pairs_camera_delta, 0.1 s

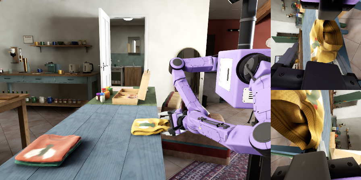R 161 181 1061, -85 22 48, -28 -96 -4, 8. L 145 174 936, -57 16 80, 19 98 -7, 89. Base. Camera 1197, 0 -98 -19

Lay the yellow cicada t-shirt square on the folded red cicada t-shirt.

R: position x=+0 y=+0 z=+0 rotation rx=+0.0 ry=+0.1 rz=+0.0 grip=-2 | L: position x=-1 y=+0 z=+0 rotation rx=+0.0 ry=+0.0 rz=-0.1 grip=-5 | base forward=+0 left=+0 turn_left=+0.0
